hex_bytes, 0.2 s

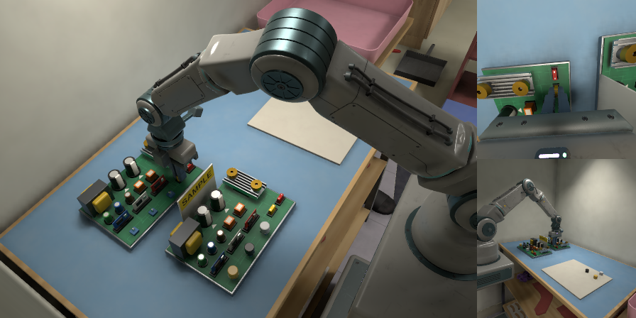R -190 735 590, 0 100 0, 81 0 -59, 6. Base. Camera 774, -5 76 65, 100 6 0

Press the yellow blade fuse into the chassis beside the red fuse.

80180081E800800800FFF800800800
